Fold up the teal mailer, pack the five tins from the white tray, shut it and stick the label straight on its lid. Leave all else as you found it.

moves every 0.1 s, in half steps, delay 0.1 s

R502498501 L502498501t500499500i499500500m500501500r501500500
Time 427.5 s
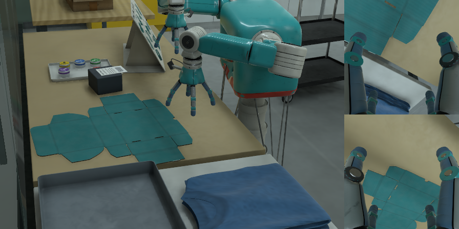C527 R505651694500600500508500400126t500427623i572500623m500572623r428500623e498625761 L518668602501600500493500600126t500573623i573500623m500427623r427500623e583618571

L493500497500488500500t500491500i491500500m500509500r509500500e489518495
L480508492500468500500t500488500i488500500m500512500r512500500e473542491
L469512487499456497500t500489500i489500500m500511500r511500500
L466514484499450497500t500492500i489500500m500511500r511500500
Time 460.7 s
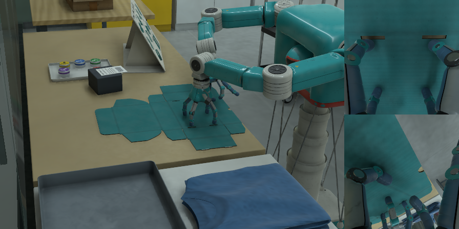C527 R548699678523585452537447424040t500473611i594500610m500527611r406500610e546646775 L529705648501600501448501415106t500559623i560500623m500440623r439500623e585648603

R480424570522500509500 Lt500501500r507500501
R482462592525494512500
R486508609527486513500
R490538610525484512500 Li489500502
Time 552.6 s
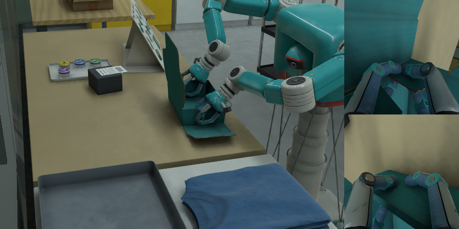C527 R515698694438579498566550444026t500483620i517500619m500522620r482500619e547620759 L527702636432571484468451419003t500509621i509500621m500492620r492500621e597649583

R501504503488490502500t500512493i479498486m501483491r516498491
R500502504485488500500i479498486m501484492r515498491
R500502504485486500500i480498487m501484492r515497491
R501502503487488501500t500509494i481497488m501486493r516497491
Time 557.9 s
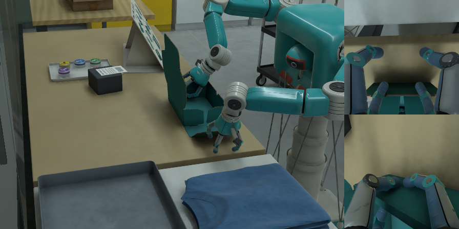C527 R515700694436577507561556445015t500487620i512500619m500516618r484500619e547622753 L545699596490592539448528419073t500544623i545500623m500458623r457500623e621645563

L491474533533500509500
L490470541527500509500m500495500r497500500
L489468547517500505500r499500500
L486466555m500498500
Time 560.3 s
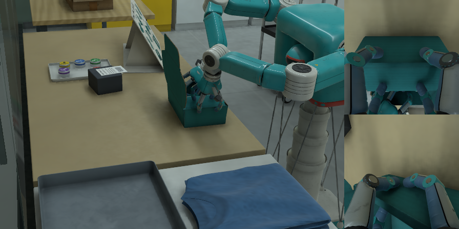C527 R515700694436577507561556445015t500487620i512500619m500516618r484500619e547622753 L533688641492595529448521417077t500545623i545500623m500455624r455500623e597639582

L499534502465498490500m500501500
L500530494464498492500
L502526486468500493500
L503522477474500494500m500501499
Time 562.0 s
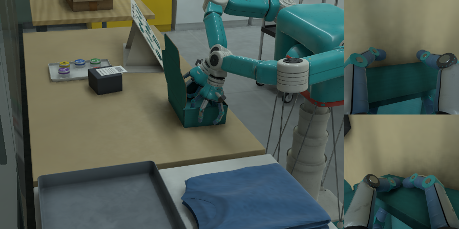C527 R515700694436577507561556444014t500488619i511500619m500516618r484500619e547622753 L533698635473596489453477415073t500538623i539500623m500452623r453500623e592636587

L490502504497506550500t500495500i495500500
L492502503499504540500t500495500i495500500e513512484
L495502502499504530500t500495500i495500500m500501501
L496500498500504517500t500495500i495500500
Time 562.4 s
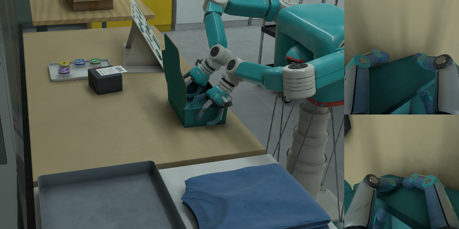C527 R515700694436577507561556444014t500488619i511500619m500516618r484500619e547622753 L531699636443581488461461417067t500532623i533500623m500451623r453500623e596638582

L499502497504504506500t500495500i495500500
L499502497t500495500i495500500m500501500
L498502499t500495500i495500500m500500499
Lt500495500i495500500m500499500
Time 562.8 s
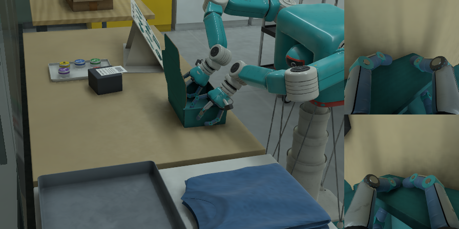C527 R515700694436577507561556444014t500488619i511500619m500516618r484500619e547622753 L531699636439578491462460417061t500525623i528500623m500451623r453500623e598639580

Lt500495500i495500500
Lt500495500i495500500
L500500500500502500500t500495500i495500500m500501500
Lt500495500i495500500m500501500
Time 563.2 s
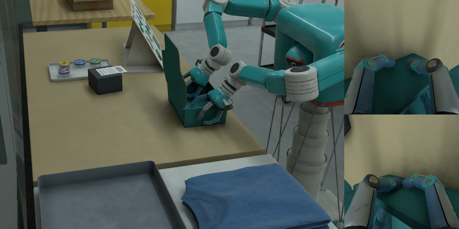C527 R515700694436577507561556444014t500488619i511500619m500516618r484500619e547622753 L530699636439578491462460417056t500519623i522500623m500450623r453500623e598640580

Lt500495500i495500500
Lt500495500i495500500
Lt500495500i495500500
Lt500495500i495500500
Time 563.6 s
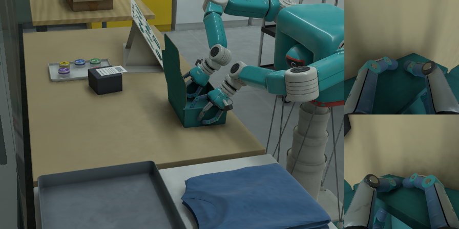C527 R515700694436577507561556444014t500488619i511500619m500516618r484500619e547622753 L531699636438578492461460417049t500513623i517500623m500450623r453500623e598640580

Lt500495500i495500500
L499496502498498499500t500500499i494500500
L499494502496498498500t500501499i494500500
Li494500499
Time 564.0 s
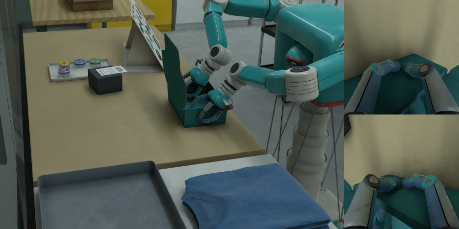C527 R515700694436577507561556444014t500488619i511500619m500516618r484500619e547622753 L531699636439579490462460417048t500511624i512500624m500450623r453500624e598640580

Lt500491496i489500494m500512500r512500499
Lt500482491i477500484m500527496r526500495
Lt500477484i469500473m500539489r536500488
L499496502502502501500t500481486i472500476m500531491r527500490
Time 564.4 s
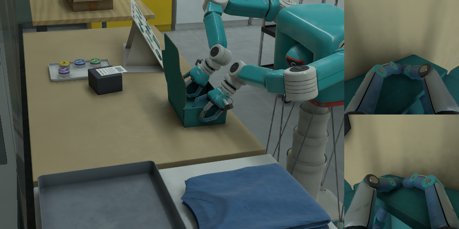C527 R515700694436577507561556444014t500488619i511500619m500516618r484500619e547622753 L531699636439579489462459417033t500506621i506500622m500459623r469500621e598639581

Lt500481486i474500477m500524492r516500494
L500498504502502501500t500478487i470500477m500514496r518501493
L500496504502502501500r517501493
L500496504t500477486i469500476m499511496r517501492
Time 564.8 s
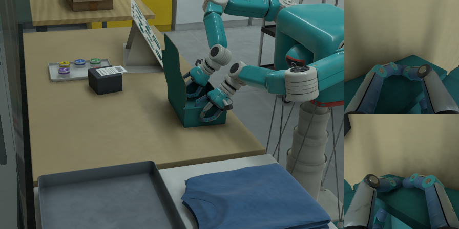C527 R515700694436577507561556444014t500488619i511500619m500516618r484500619e547622753 L530699635439578490462460417013t500504621i505500621m500478619r479500619e598640580

Lt500475484i467500474m499510496r517502492
Rt500511493i482500488m500483490r518500489 L500498504500500500500t500477485i469500476m498507497r513502494
Rt500508495i485500491m500486493r515500492 L498500506492494499500t500479487i471500480m498503499r508503497
Rt500506496i488500493m500489495r512500494 L498504506483486495500t500481488i474500482m497501500r506503497
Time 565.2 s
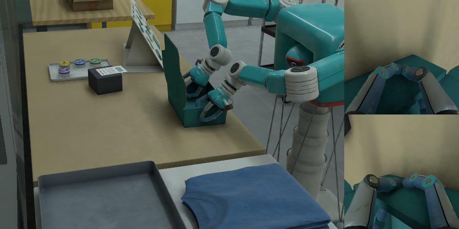C527 R515700694436577507561556444014t500488619i511500619m500516618r484500619e547622753 L531699635439578489462459417012t500504623i505500623m500479619r479500619e598639580

Rt500505497i489500494m500491496r510500495 L497506507477480493500t500482489i475500483m497499500r507504496
Rt500504498i491500495m500492497r509500496 L497510507477480493500t500483490i477500484m496497501r506504497
Ri492500496m500493498r508500497 L498514506477480493500t500484490i478500485m496496501r505505498
Rt500503498m500494498r507500497 L498518506478480495500t500484490m495496501r501506499
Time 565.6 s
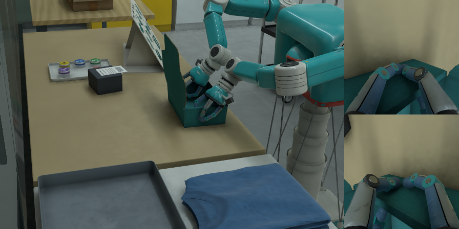C527 R515700694436577507561556444015t500488619i512500619m500516619r484500619e547622753 L531699636445578469470447421014t500505624i506500624m500477620r478500619e592639589

Ri493500496m500495498r506500497 L498520506484484498500i479500486m500501499r501500500
L498520504490490498500t500484491
Rt500503499i493500497r506500498 Lt500485491i479500487m500502499r502500500
Rr505500498 Li480500487r502500500
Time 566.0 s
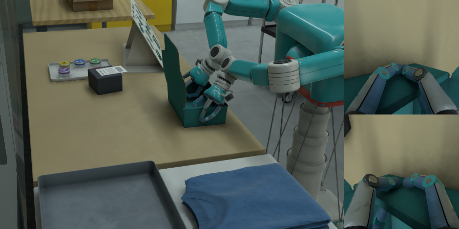C527 R515700694436577507561556444015t500487619i512500619m500516619r484500619e547622753 L531700635450576458474441424015t500504624i506500624m500476620r476500620e588640596

Rm500496499 L498516506497496503500
Lm500500501
Ri494500497
L498514506
R499504502 L498506504498498504500
R499490502 L499494502
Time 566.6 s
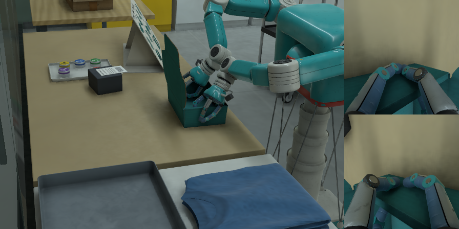C527 R515700694436577507561556444015t500487620i512500619m500516619r484500619e547622753 L531700635450576459474441423015t500504624i506500624m500476620r476500620e588640596

R497476501 L497482501498498504500e497484503
R492464499t500502499e505474498 L494472500m500501499
R477466497499498502500 L487470499498496504500
R454476496499494502500 L475476503499492502500
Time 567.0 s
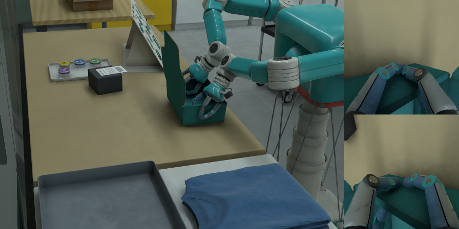C527 R513695694436576507561557445015t500487620i512500619m500516619r484500619e547619754 L529696635449576459474441423016t500504624i506500624m500475621r476500620e588637595

R435492500502492501500 L458488507497488501500
R425494499502490501500 L445494508497484501500t500483491i475500489m500504498r505500498
R423494499499490502500m500495498 L439496507500484500500i474500489
R423496499499490502500 L439496507500484500500m500504499
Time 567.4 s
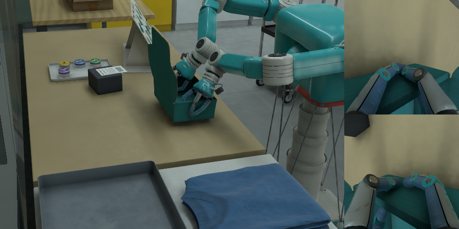C527 R499693694435576503565557450015t500487620i512500619m500516619r483500619e547619756 L519694636453576455481441422015t500504624i506500627m500475620r475500620e585636602

R424496497500488500500 L437498507498482499500i472500485
R426494496500488500500m500495497e498516488 L439498507498480499500i472500484r506500499
R429494495499488502500 L444500505496482500500i471500483
R434496492499488502500 L452504502496482500500m500503499
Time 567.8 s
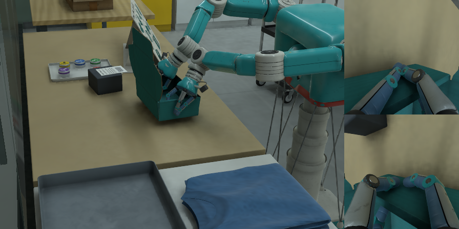C527 R481693694436576497569557456015t500487620i513500620m500516620r484500619e546624756 L505694638457576452488442419014t500503625i506500628m500476620r474500620e581638614

R453504494500492500500 L471514501
R474512496 L488518497
R489518495501498503500 L498522495m499503500
R494520498 L500520496
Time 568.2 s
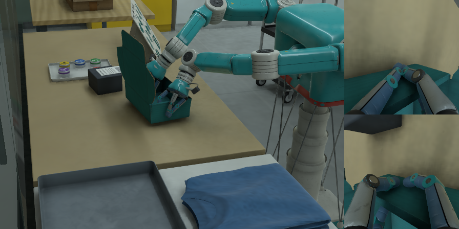C527 R472696692436576493572556459015t500487620i513500620m500516619r484500619e546629752 L499697638459576450493442419015t500503625i506500628m500475620r474500620e579641624

R497514501 L501512498m499503500
Lm499504499
L503500497496496498500i471500483m499503499
Lm499503499
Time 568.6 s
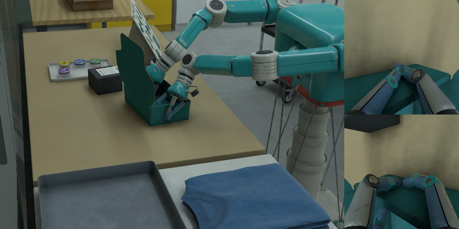C527 R471699692436576493572557460016t500487620i512500620m500516619r484500619e546632751 L499699638459576449493442419015t500503625i506500628m500475621r474500620e579643626

Li470500482m499503499
L502496501499500502500m499503499r506500499
Lm498503499
R502496501 L502498501498498499500m498503499r507500499
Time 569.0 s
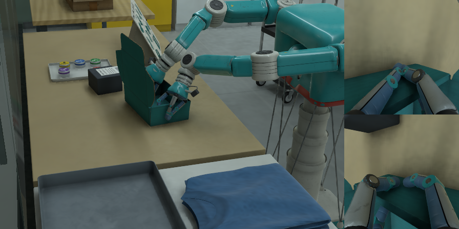C527 R471699692436576493572557460016t500487620i513500620m500516619r484500619e546632751 L499699638459576450493442419015t500503625i506500627m500475621r474500620e579643625

Lm498503500
L502496501499500502500m498503500
Rr504500498 Lm498503500
Lt500483490m498502499
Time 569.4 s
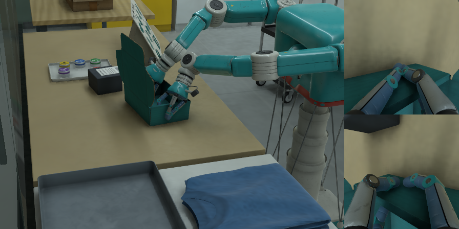C527 R471699692435576493572557460016t500487620i513500620m500516619r484500619e546632751 L499699638459576450493443418015t500503625i506500627m500475621r474500621e579643625

L502498501498498499500m497502499
Lm497502499
R502498501500500500500t500501499i496500498m500497499r502500499 Lt500492496i484500493m499501500r503500500
Rt500501500i499500500m500500501r501500500 Lt500501500i501500500m500500501r501500500
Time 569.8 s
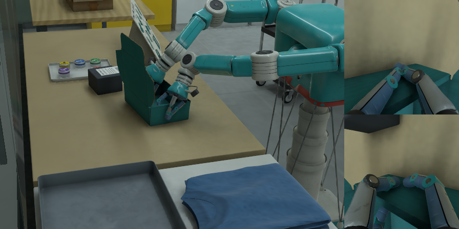C527 R471699692435576493572557460016t500487620i513500620m500516619r484500619e546632751 L499699638459576450493442419015t500503625i506500628m500475621r474500621e579643626

Rt500498500i502500500m500502500r498500500 Lt500501500i502500499m500498500r498500500
Rt500497500i503500500m500503500r497500500 L503498499500500500500t500502499i504500498m500497500r497500500
Rt500496500i504500500m500504500r496500500 Lt500503499i504500497m500496500r495500500
R503496499t500489502i512500502m500510502r489500502 L502498501t500510499i513500498m500491501r491500501
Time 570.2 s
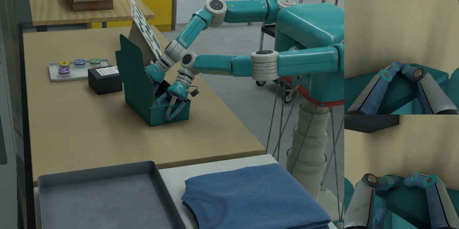C527 R471699692436576493572557460020t500485620i515500620m500518619r482500619e546632751 L499699638459577450492443418020t500506625i509500627m500473621r472500621e579643625

Rt500484502i520500502m500518503r483500503 Lt500521499i522500495m500482502r482500502
Rt500485502i522500502m500514503r487500503 Lt500526499i529500493m500478502r478500502
Ri514500501m500507502r493500502 Li528500492m500484501r484500501
Ri504500501m500502501 Lt500510499i514500498m500491500r493500500
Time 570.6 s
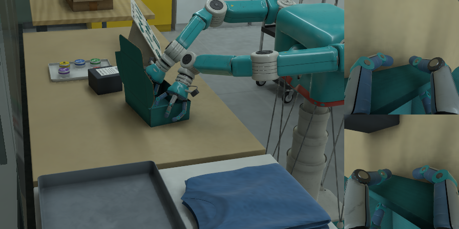C527 R471699692436576493572557460051t500469622i534500622m500533623r467500622e546632751 L499699638460576450493443419057t500529624i531500621m500459623r454500623e579643626

Rt500498501i499500501r499500501 Lt500503499i501500503m500491500r501500500
Li494500504m500489500r504500500
Rt500499500 Lm500488500r506500500
Ri499500500 Li496500501m500487500r507500500
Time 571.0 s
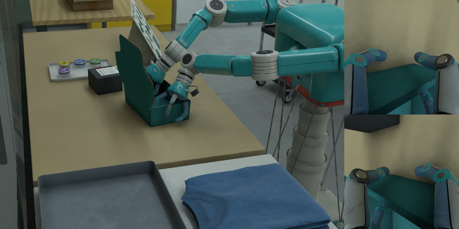C527 R471699692435576493572557460055t500466623i535500623m500534623r466500623e546632751 L499699638459576450493442419064t500535623i537500622m500457623r452500623e579643626

Lm500486500r507500500
Lm500485499r507500500
Lm500484499r507500500
Lm500483499r507500500
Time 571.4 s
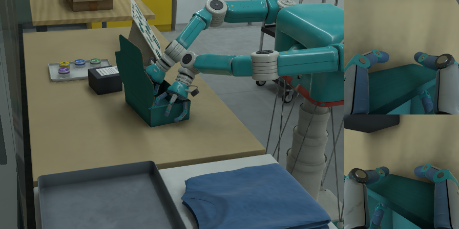C527 R471699692435576493572557460055t500466623i535500623m500534623r466500623e546632751 L499699638459576450493442419065t500535623i535500623m500456623r460500623e579643625

Lm500483499
Lm500482499
Lm500482499r501500500
Lm500481499
Lm500480499
hold
R499494502496498498500 L501500503502504501500m500479499
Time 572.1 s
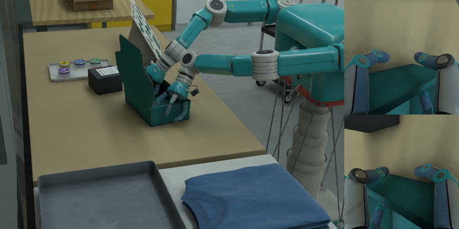C527 R471699692435576493572557460055t500466623i535500623m500534623r466500623e546632751 L499698638459576450493442419067t500535623i535500623m500454623r465500623e579642625

R498486506491494494500 L502492501510510506500m500479498
R500474506490488487500 L503480499522516505500
R500462504488484478500 L504468500529518499500
R508436507491486468500 L510440502531516489500m500502500
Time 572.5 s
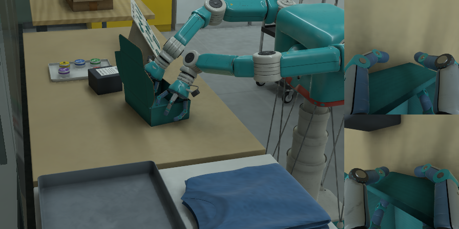C527 R471697693440579486576551461055t500466623i535500623m500534623r466500623e546631755 L499697638454579459489449415082t500535623i535500623m500439623r465500623e580641617

R521404513502492464500 L519408508529510477500m500516502
R544398520508496464500 L538400502522506472500m500520502
R572424536508500471500 L565422494516506476500m500518501
R590452554506506479500 L587448482510508480500m500513500
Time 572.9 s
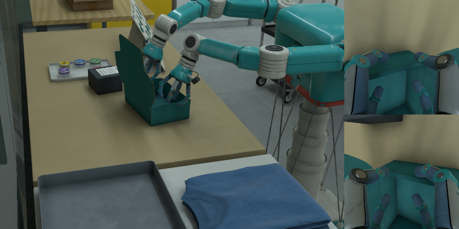C527 R476680695462591482589531466055t500465623i535500623m500534623r466500623e546623757 L503681639463591479477470408074t500535623i535500623m500447623r465500623e582632609

R602466563507508483500 L602464472507508483500m500510500
R606474567506510485500 L611474467507510483500m500508500
R608476568506510485500 L611476465506510485500m500507500
R608478568506510485500 L611476467506510485500
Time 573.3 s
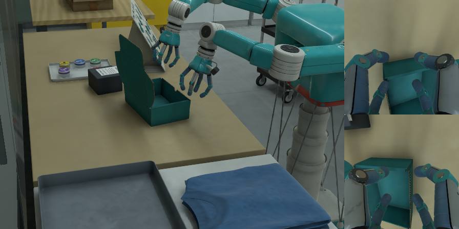C527 R497672708474596488590520462055t500466623i535500623m500534623r466500623e549612776 L524672634474596488467479408060t500535623i535500623m500461623r465500623e590628592

R608478568506510485500e534462575 L612476468504508484500
R608478568506510485500 L613478466504508484500
R608478568507510483500 L611478465504510484500
R608478568505510483500 L611476467507510483500
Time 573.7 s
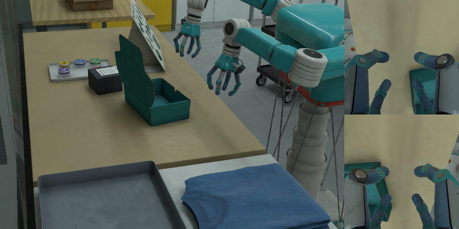C527 R519667722483598493589513457055t500465623i535500623m500534623r466500623e556604793 L548667628483598493459486410056t500535623i535500623m500465623r465500623e602626577

R608476568504510484500 L612476468507508483500
R609478566506510485500 L612476468504508484500
R609478566506510485500 L612476468504510484500e584476454
R585482552505508487500 L588482475503508486500
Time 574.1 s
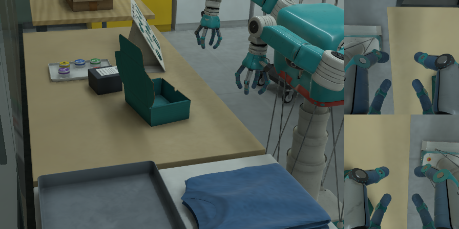C527 R542662737493600498587505451055t500465623i535500623m500534623r466500623e565601808 L572663621494600498451495413056t500535623i535500623m500465623r465500623e617623565

R541490527 L544490488
hold
R500500500
hold
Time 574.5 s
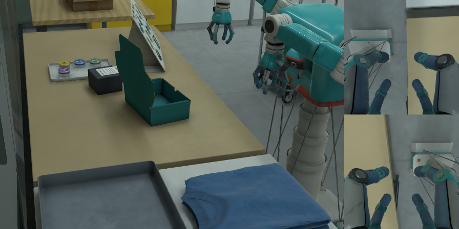C527 R553660744499600500586501448055t500466623i535500623m500534623r466500623e571600814 L584661618500600499448499414056t500535623i535500623m500465623r465500623e626620561

hold
hold
hold
L504496502
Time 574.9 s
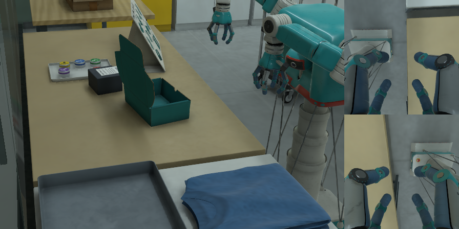C527 R554660744499600500585501448055t500466623i535500623m500534623r466500623e571600814 L583661618500600499448500414056t500535623i535500623m500465623r465500623e626620561

hold
hold
hold
R500492500 L501492498
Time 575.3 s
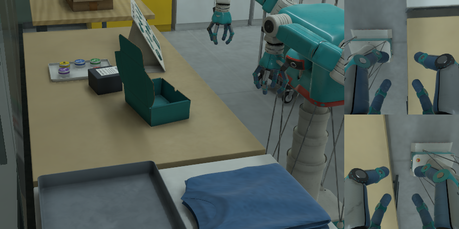C527 R553660744499600500585501448055t500465623i535500623m500534623r466500623e571601814 L584661618500600499448500414056t500535623i535500623m500465623r465500623e626620561

R502480501e495498502 L503480499e500492500
R502464501e491492505 L502464501e500480500
R502452501e491486505 L501452503e499470502
R502446501e493484501 L502446501e499468502
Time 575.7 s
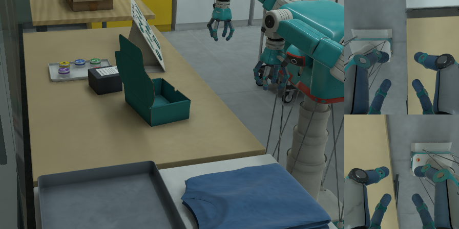C527 R553655744499600500585501448055t500465623i535500623m500534623r466500623e570600814 L584655618500600500448499414056t500535623i535500623m500465623r465500623e626617561

R502454501e493482501 L502454501500500500500e499470502
R502454501e494478500 L502454501e499468502
R502456501e494476500 L502456501e500466500
R502456501e494476500 L502458501e502464501
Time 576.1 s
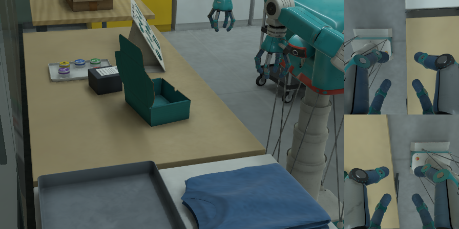C527 R553645744499600500585501448055t500465623i535500623m500534623r466500623e569596815 L584645618500600500448499414056t500535623i535500623m500465623r465500623e625610562

R500456500e494476500 L500456500e500464500
R500456500e494478500 L500454500e499466502
R500464500e492486499 L502464501e500470500
R502480501e491496501 L502480501e501482498
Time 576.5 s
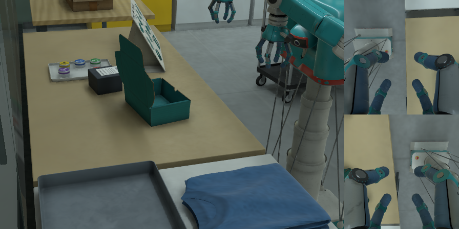C527 R553636744499600500586501448055t500465623i535500623m500534623r466500623e568590815 L584637618500600500448499414056t500535623i535500623m500465623r465500623e625602562

R502492501500502500500e494504500
hold
hold
hold
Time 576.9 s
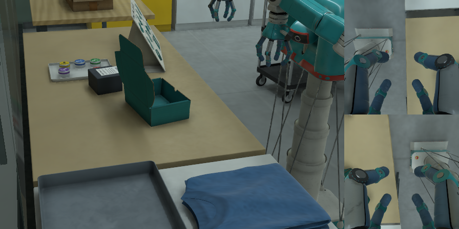C527 R553635744499600500585501447055t500466623i535500623m500534623r466500623e566591815 L584636618500600500448500414056t500535623i535500623m500465623r465500623e625600562

hold
B500500496
B500500485
B500500470
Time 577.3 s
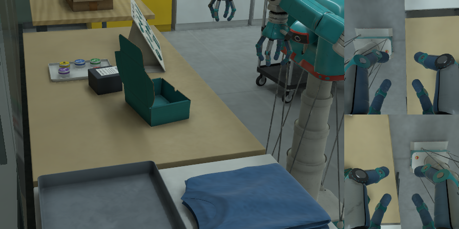C527 R553635744499600500585501447055t500465623i535500623m500534623r466500623e567590815 L583636618500600500448499415056t500535623i535500623m500465623r465500623e625600562

B500499455
R503498503 L501496503 B500498444
L497498501 B500496435
B500495429
